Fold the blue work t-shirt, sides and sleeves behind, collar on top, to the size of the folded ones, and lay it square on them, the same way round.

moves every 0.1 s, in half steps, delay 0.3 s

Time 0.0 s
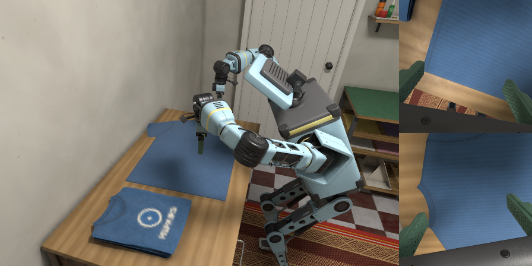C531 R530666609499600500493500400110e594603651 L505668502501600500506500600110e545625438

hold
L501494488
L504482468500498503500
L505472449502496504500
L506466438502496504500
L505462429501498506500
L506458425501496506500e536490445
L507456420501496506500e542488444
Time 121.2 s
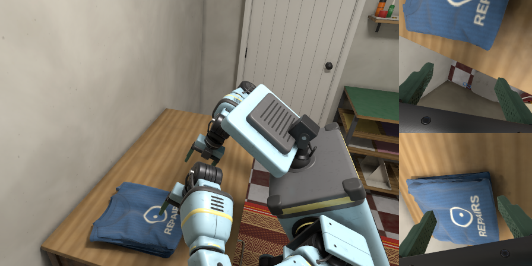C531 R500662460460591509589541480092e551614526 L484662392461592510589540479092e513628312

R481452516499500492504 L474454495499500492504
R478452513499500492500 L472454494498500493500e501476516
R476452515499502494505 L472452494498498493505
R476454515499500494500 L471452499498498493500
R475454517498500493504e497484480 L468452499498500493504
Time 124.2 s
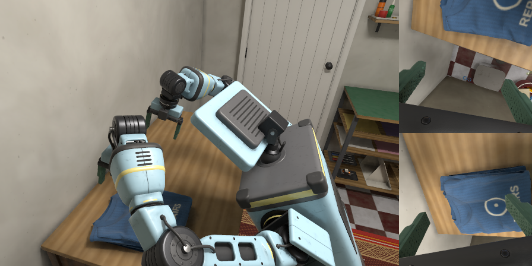C531 R464634474475597506594526478107e527607523 L445635395477597505595524478107e489616331

R461558516498500496494 L464558501498500496494
R460562517499500494500e480528493 L464562501499500494500e488524506
R460566517499500494494e479530492 L464564501499500494494
R460568517499500494500e479536492 L464568501499500494500
R461572519498500493494e477542491 L466572502499500494494
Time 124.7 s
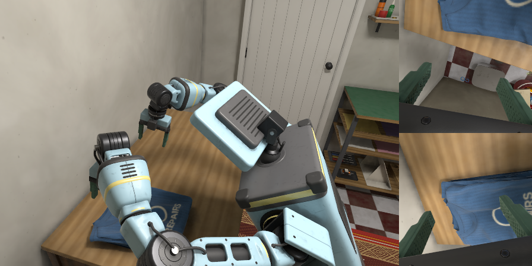C531 R452650479480598505595520478092e522616523 L435650396482598504596518477092e485623333

R462574517498500493500e480538487 L468574503498500496500
R466574515499500494494 L469574502498500496494
R469572512499500494500 L472572501499500494500
R472574511498500493494 L474574501499500494494
R474574511499500494500 L477574501499500494500
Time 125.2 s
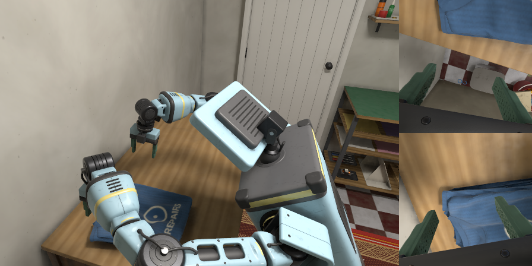C531 R442668484486599503596514478080e516625520 L426668396487599503596513477080e481631337

R477572511498500496494 L482572501499500494494e490526517
R481568509498500496500 L484568501499500494500
R485566506499500494495 L486566502498500496495
R488562503499500494500 L487564500498500496500
R490560503499500494496e491528476 L490562500499500494496
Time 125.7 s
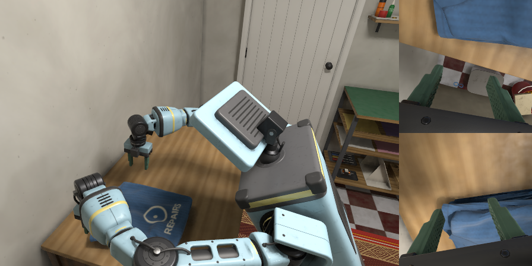C531 R434690487493600502597507478062e510638515 L419690396494600502597507477062e478640342

R494554505499500494500 L493556500498500496500
R495548504498500496497 L494550501498500496497
R497546500 L497544500
R497536500500502497500 L497536500500500497500
R498520499 L500520500
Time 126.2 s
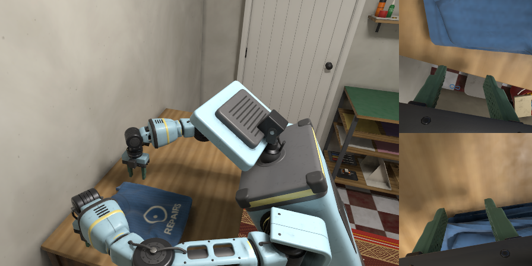C531 R431706488498600501597502478050e507647508 L416707397498600500597501477050e476648347

hold
L500500500
hold
hold
R500500497 L501500506
